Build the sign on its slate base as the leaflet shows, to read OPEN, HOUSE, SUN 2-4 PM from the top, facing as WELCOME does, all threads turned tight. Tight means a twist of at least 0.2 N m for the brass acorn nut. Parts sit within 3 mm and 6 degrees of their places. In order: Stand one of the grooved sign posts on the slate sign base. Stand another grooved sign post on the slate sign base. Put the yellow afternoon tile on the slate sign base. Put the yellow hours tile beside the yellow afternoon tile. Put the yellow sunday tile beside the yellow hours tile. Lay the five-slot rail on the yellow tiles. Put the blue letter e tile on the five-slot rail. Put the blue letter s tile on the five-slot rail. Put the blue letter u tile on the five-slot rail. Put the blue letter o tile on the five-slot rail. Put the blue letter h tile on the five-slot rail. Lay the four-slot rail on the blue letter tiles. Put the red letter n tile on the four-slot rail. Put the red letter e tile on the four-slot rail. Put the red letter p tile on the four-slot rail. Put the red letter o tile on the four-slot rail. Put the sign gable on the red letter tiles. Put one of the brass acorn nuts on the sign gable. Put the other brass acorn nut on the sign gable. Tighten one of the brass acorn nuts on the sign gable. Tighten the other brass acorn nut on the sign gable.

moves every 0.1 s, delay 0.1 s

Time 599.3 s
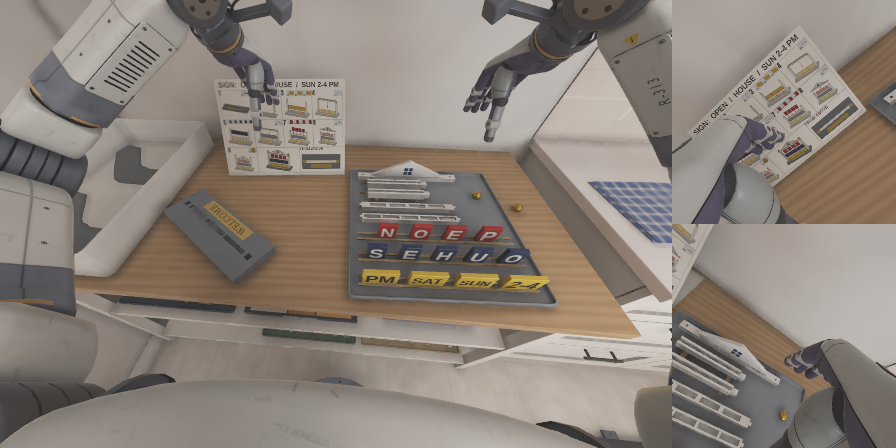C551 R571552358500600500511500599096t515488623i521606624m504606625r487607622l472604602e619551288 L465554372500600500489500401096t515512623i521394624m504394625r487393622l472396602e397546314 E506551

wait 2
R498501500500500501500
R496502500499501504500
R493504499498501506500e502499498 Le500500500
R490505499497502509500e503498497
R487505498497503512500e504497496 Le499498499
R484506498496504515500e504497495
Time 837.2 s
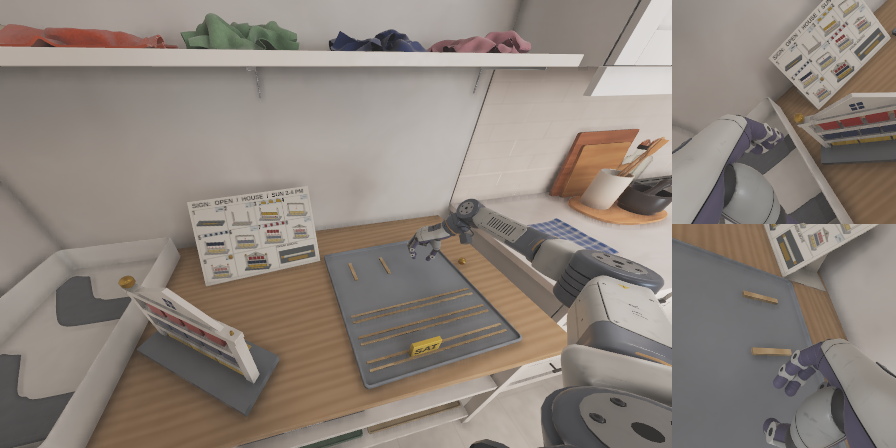C535 R579638397500600500410500543031t515525624i524571625m506571625r490540565l479539559e613574310 L386555283500600500510500401096t515512623i521394624m504394625r487393622l472396602e362555197 E478535

R522501485500536501500i500501500m500501500
R517502489500535500500
R512502496500535500500
R510501502500536500500
R511501507500536501500
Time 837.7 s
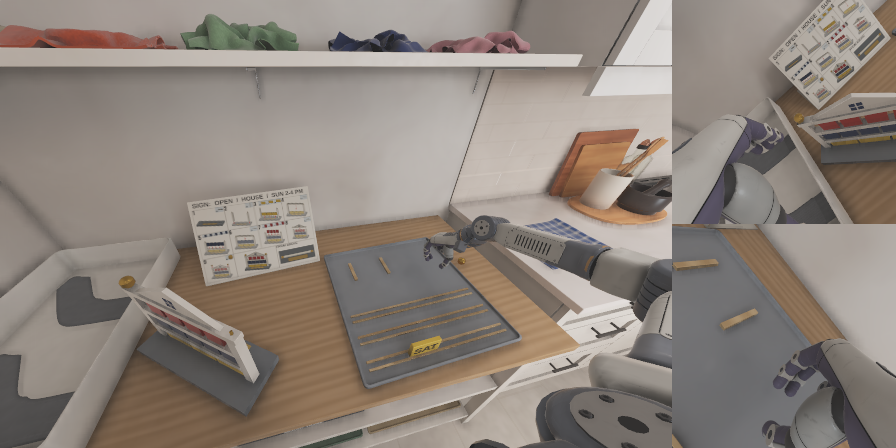C535 R588638391500600500454500589034t515523624i524571625m506571625r490540566l479539559e625565296 L386555283500600500510500401096t515512623i521394624m504394625r487393622l472396602e362555197 E478535

R516501511500536500500
R523502516500536500500
R531502521500537500500
R541503525500536500500
R548505527500536500500e486509520
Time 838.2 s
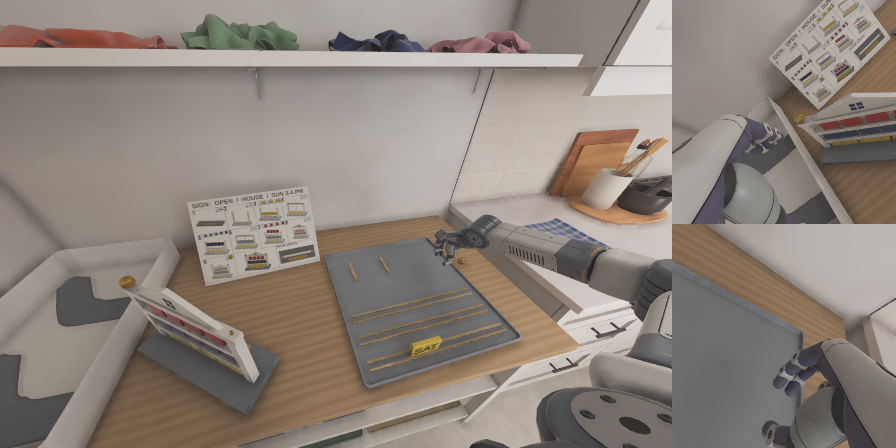C535 R599639398500600500512500599034t515523624i524571625m506571625r490540566l479539559e622568299 L386555283500600500510500401096t515512623i521394624m504394625r487393622l472396602e362555197 E478535

R550510526500536500500e482513523
R548516524500536499500e477517526
R541523520500534499500
R534524517500531499500
R524520511500525500500
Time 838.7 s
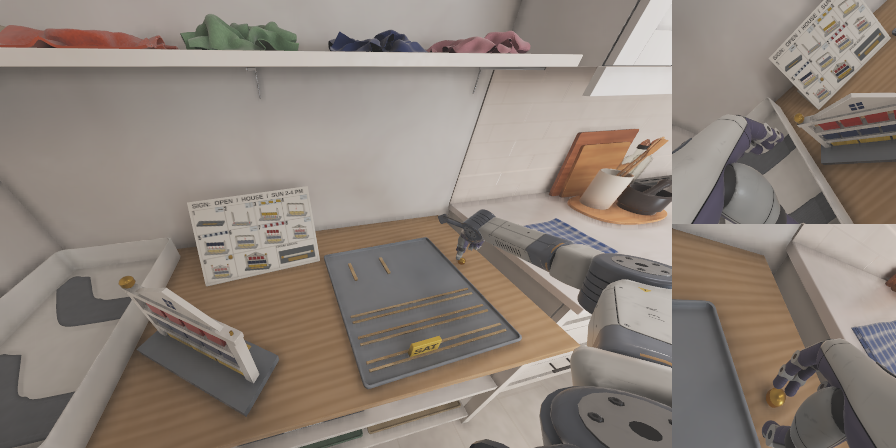C535 R620645408500600500561500579034t515523624i524571625m506571625r490540566l479539559e614574309 L386555283500600500510500401096t515512623i521394624m504394625r487393622l472396602e362555197 E478535

R516515507500518500500
R507508503
R502503501500504499500
hold
R500500500
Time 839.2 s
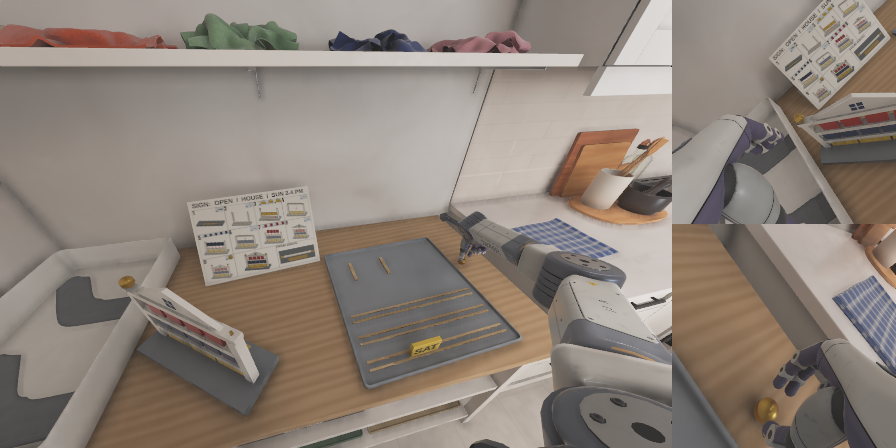C535 R627651411500600500580500560034t515523624i524571625m506571625r490540566l479539559e605579316 L386555283500600500510500401096t515512623i521394624m504394625r487393622l472396602e362555197 E478535

hold
R500504500500499500500
R499510500
R499515500t500505500i500495500m500496500
R499517500
